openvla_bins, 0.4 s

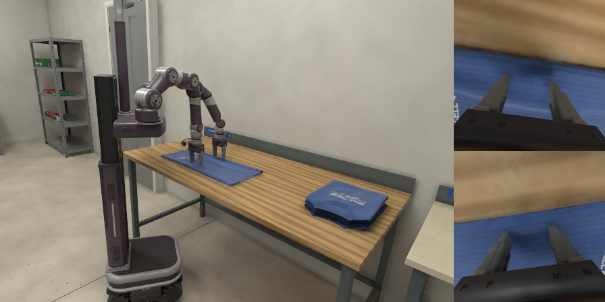R -191 71 1717, -5 96 28, -74 -22 64, 66. L -53 31 1862, -5 95 29, 74 23 -64, 66. Base. Camera 617, 4 -96 -29

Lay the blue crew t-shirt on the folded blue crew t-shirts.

126 130 130 128 129 129 178 128 130 128 128 129 128 180 128 128 128
